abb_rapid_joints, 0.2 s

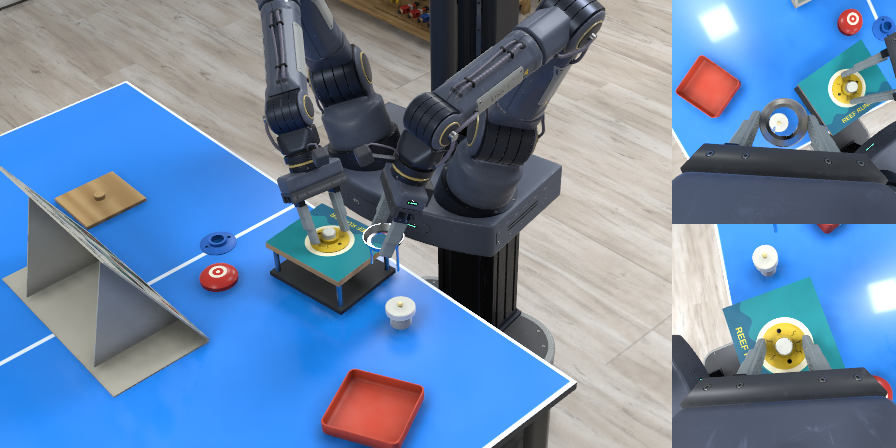R joints -34 32 -1 102 3 36 137, 430 79 158, 14 44 -89, 95 -30 0, 52. L joints 39 10 43 97 -14 60 144, 470 240 246, 28 -25 -93, -67 -74 0, 67. Torso joints 430. Camera 1519 1128 1313, -58 -55 -60, -65 76 -7
T_ROB_R: MoveAbsJ [-34.0,31.7,-1.4,102.4,3.0,35.6,136.5], vmax, fine, tool0;
T_ROB_R: g_MoveTo 52.0;
T_ROB_L: MoveAbsJ [39.1,9.7,43.5,97.3,-14.2,59.9,143.6], vmax, fine, tool0;
T_ROB_L: g_MoveTo 66.5;
Set_torso [429.6];

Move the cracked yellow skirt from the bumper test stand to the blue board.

T_ROB_R: MoveAbsJ [-34.0,31.6,-1.4,102.4,3.0,35.8,136.5], vmax, fine, tool0;
T_ROB_R: g_MoveTo 12.0;
T_ROB_L: g_MoveTo 57.1;
